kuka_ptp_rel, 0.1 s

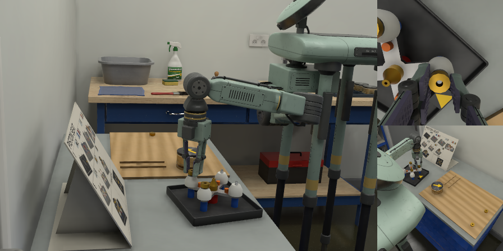R joints -90 104 81 87 -104 -100 -51, 615 386 953, 0 0 -100, 78 -63 0, 24. Torso joints 618. Base. Camera 874 1636 1415, -18 -95 -25, -98 18 5

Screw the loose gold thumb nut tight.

PTP_REL {A1 0.05, A2 -0.20, A3 -0.28, A4 0.03, A5 0.23, A6 -0.29, A7 11.33}
GRIP(17.8)
